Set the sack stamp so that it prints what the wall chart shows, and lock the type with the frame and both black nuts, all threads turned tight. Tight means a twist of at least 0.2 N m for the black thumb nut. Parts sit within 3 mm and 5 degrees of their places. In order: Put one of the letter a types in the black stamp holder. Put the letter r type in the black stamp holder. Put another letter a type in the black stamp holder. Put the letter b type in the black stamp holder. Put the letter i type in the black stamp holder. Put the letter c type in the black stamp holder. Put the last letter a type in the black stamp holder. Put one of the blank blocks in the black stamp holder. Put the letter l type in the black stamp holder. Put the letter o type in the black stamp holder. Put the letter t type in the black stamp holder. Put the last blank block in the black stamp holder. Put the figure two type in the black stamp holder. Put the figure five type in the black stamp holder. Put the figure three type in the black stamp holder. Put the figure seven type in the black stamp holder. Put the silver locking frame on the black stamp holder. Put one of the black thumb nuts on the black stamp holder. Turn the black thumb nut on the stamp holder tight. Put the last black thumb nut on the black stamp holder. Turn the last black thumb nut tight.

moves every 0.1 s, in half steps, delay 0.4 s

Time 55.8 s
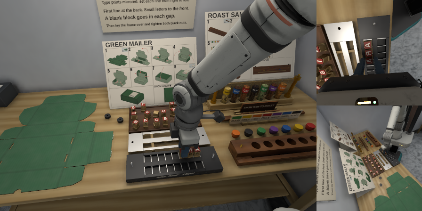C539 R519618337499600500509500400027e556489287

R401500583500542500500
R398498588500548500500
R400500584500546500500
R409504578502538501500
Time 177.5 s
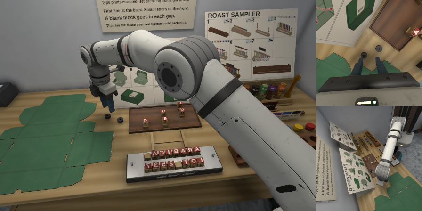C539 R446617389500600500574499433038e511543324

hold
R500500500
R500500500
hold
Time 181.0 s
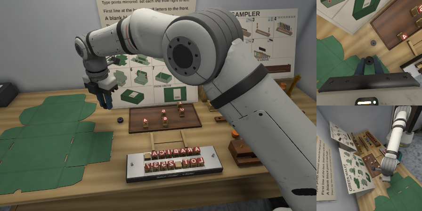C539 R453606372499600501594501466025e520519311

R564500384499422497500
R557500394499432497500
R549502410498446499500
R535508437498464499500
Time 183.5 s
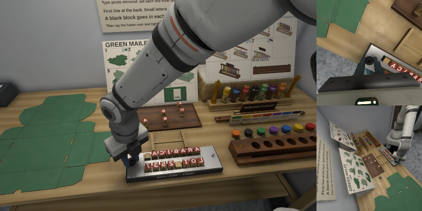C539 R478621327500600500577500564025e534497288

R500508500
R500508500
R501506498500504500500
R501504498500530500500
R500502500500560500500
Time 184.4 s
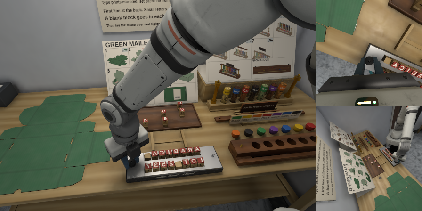C539 R478622327499600501588500547025e534497289

R500502500500622500500
R500502500500622500500
R500502500500622500500
R500502500500622500500
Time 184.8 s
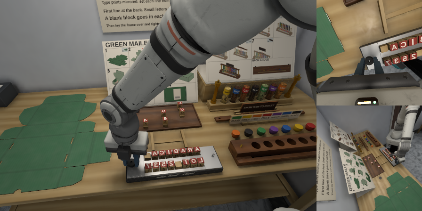C539 R478622327500600501595500467025e533497289

R500502500500622500500
R500502500502622501500
R500502500502622501500
R500502500500622500500
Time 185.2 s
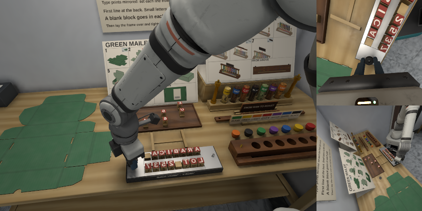C539 R478622327500600500535500406025e533497289

R500502500500622500500
R500502500500620500500
R500502500500620500500
R500502500500622500500
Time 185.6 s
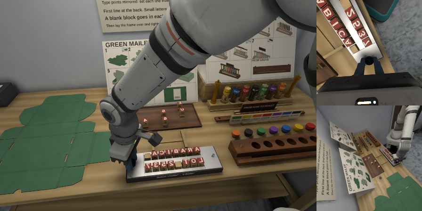C539 R478622327500600500450500413025e533498289

R500502500500622500500
R500502500500620500500
R500502500500620500500
R500502500500620500500
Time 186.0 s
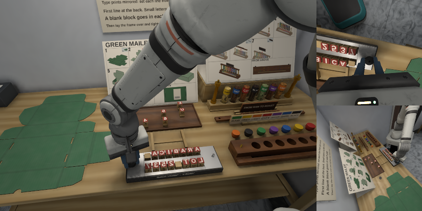C539 R478622327500600499401500483025e533498289

R500502500500622500500
R500502500500622500500
R500502500500620500500
R500502500500616500500
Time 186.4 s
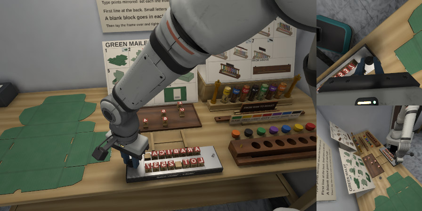C539 R478622327500600499424500565025e533497289

R500502500500602500500
R500502500500574500510
R500502500500516500509
R501502498500456500500
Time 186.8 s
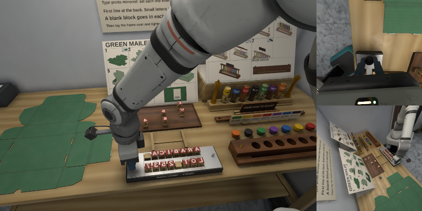C539 R478622327499600500500500600025e534497289

R501502498500412500500
R500500500500388500500
R500498500500380500500
R500500500500378500500
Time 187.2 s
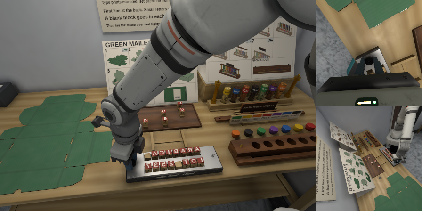C539 R478622327499600500517500599034e534497289

R500500500500378500500
R500500500500376500500
R500498500500378500500
R500498500500378500500
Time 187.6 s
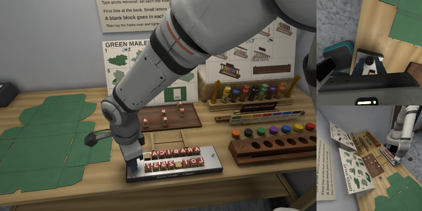C539 R478622326500600499438500578034e533497289

R500500500500378500500
R500500500500378500500
R500500500500378500500
R500500500500378500500
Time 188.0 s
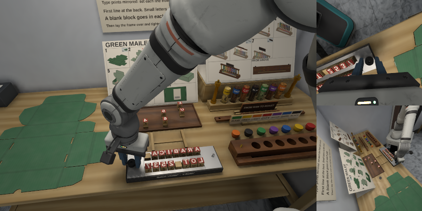C539 R478622326500600500400500501034e533498289

R500500500500378500500
R502500501500378500500
R502500501500378500500
R500500500500378500500
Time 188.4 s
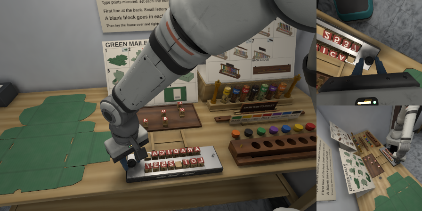C539 R478622327500600500436500423034e533498289

R500500500500376500500
R500498500500376500500
R500498500500378500500
R500500500500378500500
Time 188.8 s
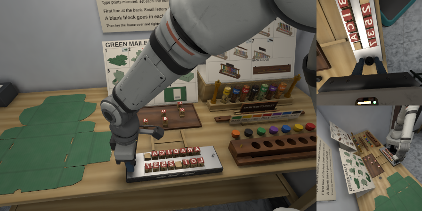C539 R478623327500600500519500402034e533498289

R500500500502378501500
R500500500500378500500
R501498498500378500500
R500500500500380500466
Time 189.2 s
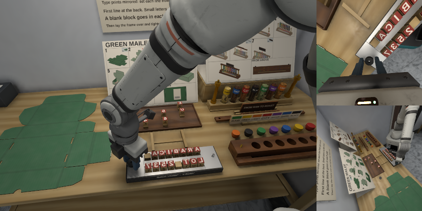C539 R478622327500600500588500453034e533498289

R500500500500398500500
R500500500500420500500
R500500500500454500500
hold
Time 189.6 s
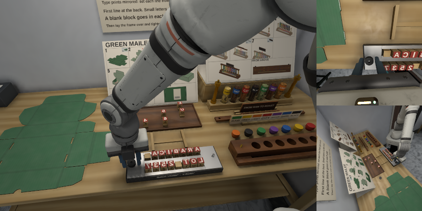C539 R478622327500600500592500539030e533497289

hold
hold
hold
hold
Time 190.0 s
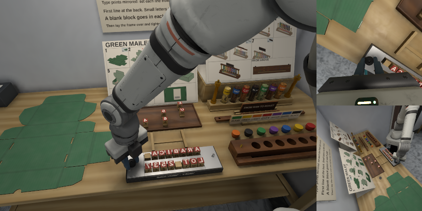C539 R478622327500600500571500570025e533497289

R500500500500530500500
R500500500500562500500
R500500500500592500500
R500500500500610500500
R500500500500620500500
R500500500500622500500
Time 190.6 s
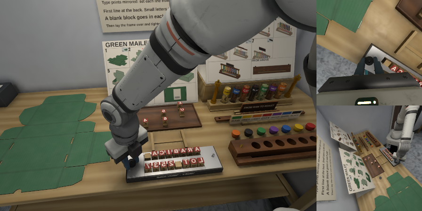C539 R478622327500600500581500559025e533497289

R500500500500622500500
R500500500500622500500
R500500500500624500500
R500500500500624500500
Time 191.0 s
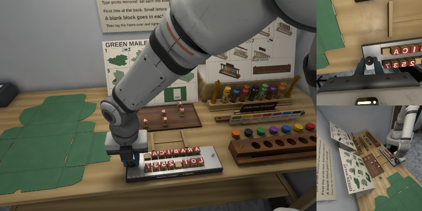C539 R478622327500600500599500483025e533498289

R500500500500622500500
R500500500500622500500
R500500500501622498500
R500500500501622498500
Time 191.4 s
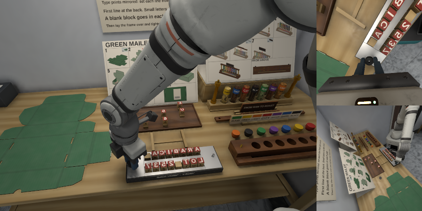C539 R478622327500600500549500413025e533498289

R500500500500622500500
R500500500502624501500
R500500500502624501500
R500500500500622500500
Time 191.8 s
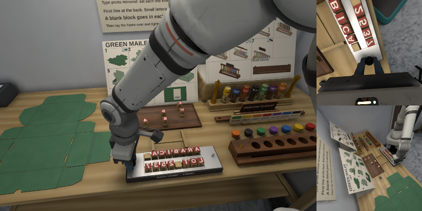C539 R478622327501600500464500407025e533498289

R500500500500622500500
R500500500500622500500
R500500500500622500500
R500500500500622500500
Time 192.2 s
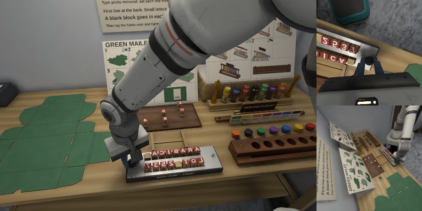C539 R478622327500600500405500470025e533498289

R500500500500622500500
R500500500500624500500
R500500500500624500500
R500500500500620500500
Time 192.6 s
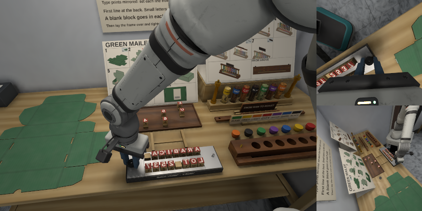C539 R478623327500600499416500555025e533498289

R500500500500602500500
R500500500500574500510
R500500500500516500509
R501500498500458500500
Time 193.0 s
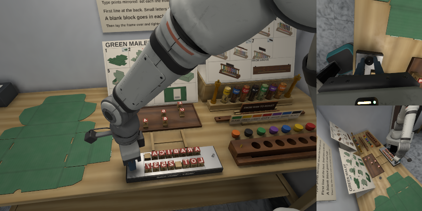C539 R478623327499600500490500600025e533498289

R501500498500412500500
R500500500500388500500
R500500500500380500500
R500500500500378500500
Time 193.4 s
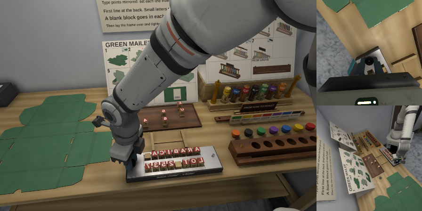C539 R478623327499600500524500597031e533498289

R500498500500378500500
R500498500500378500500
R500500500500378500500
R500500500500376500500
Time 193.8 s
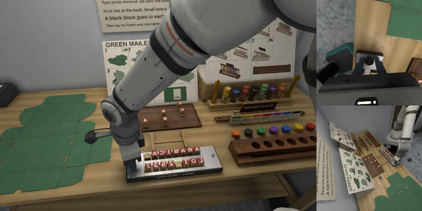C539 R478623326500600500447500585034e533498289

R500500500500376500500
R502500501500378500500
R502500501500378500500
R500500500501378498500
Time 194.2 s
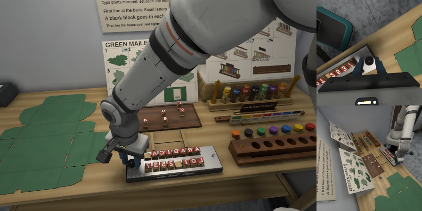C539 R478623326500600500401500513034e533498289

R500498500501378498500
R500498500500378500500
R500500500500378500500
R500500500500378500500
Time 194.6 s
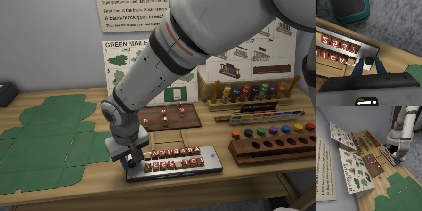C539 R478623327500600500428500431034e533498289

R500500500500378500500
R500500500500378500500
R501500498500378500500
R501500498500378500500
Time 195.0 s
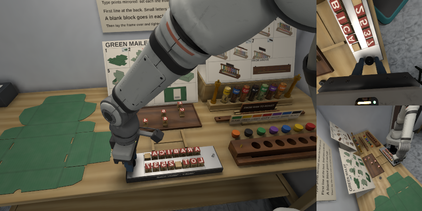C539 R478623327500600501508501400034e533498289

R500498500500378500500
R500498500500378500500
R500500500500378500500
R500500500500380500466
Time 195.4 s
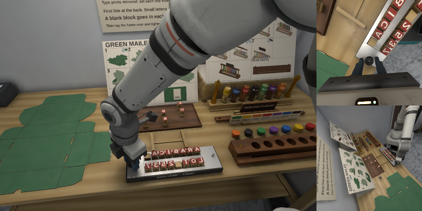C539 R478623326500600500582500443034e533497289

R500500500500396500500
R500500500500420500500
R500500500500456500500
R500500500500484500500
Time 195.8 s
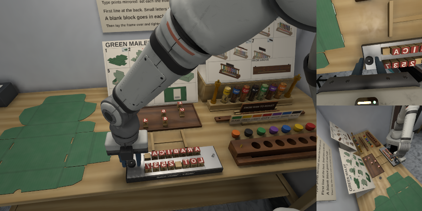C539 R478623326500600500596500528034e533497289

hold
hold
hold
hold
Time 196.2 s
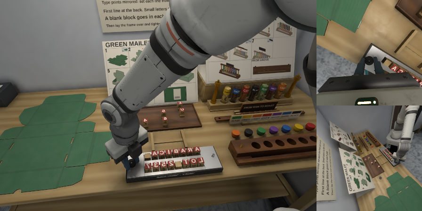C539 R478623327500600500572500569025e533498289

R500500500500530500500
R500500500500562500500
R500500500500592500500
R500500500500610500500
R500500500500620500500
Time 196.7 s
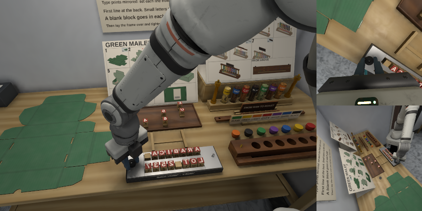C539 R478623327500600500577500564025e533498289

R500500500500622500500
R502500501500624500500
R502500501500624500500
R502500501500622500500
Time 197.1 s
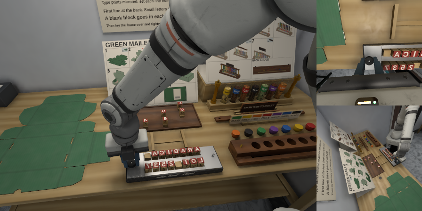C539 R478623326500600500600500494025e533498289

R502500501501622498500
R502500501501622498500
R503500499500622500500
R503500499500622500500
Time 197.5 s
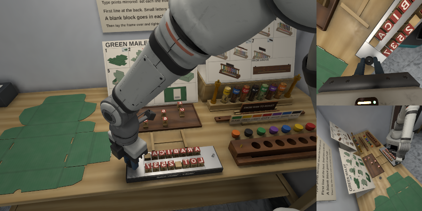C539 R478623327500600500558500419025e533498289

R503500499500622500500
R503500499500624500500
R501500498501624498500
R501500498501622498500
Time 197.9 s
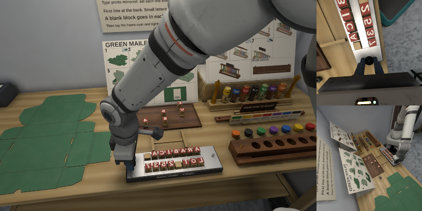C539 R478623327500600500474500403025e533498289

R501500498500622500500
R501500498500622500500
R501500498500622500500
R501500498500622500500
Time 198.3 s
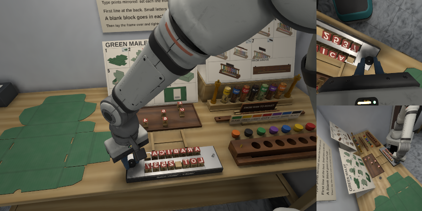C539 R478623327500600500408500460025e533498289

R501500498500622500500
R501500498500624500500
R501500498500624500500
R500500500500622500500
